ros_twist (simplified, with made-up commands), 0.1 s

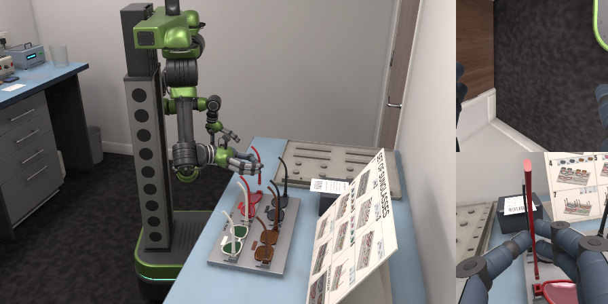R 351 -647 1022, 92 -38 -13, -38 -92 0, 0, tips 0 -7 146, 12 9 147, -12 9 146. L 234 192 697, 51 -16 -84, -82 20 -53, 126, tips 0 75 145, 12 -74 147, -12 -74 147. Base. Camera 278 -1817 1652, -1 90 -44, 100 1 -2

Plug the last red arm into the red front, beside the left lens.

right_twist: {linear: {x: -0.001, y: -0.001, z: -0.060}, angular: {x: 0.00, y: 0.00, z: -0.09}}
right_gripper: {position: 0.000}
right_thumb: {thumb_x: 0.000, thumb_y: 0.000, thumb_z: 0.000}
right_index: {index_x: 0.000, index_y: 0.000, index_z: 0.000}
right_middle: {middle_x: 0.000, middle_y: 0.000, middle_z: 0.000}
left_twist: {linear: {x: 0.000, y: 0.000, z: 0.000}, angular: {x: 0.00, y: 0.00, z: 0.00}}
left_gripper: {position: 0.126}
left_thumb: {thumb_x: 0.000, thumb_y: 0.000, thumb_z: 0.000}
left_index: {index_x: 0.000, index_y: 0.000, index_z: 0.000}
left_middle: {middle_x: 0.000, middle_y: 0.000, middle_z: 0.000}
cmd_vel: {linear: {x: 0.000, y: 0.000}, angular: {z: 0.00}}
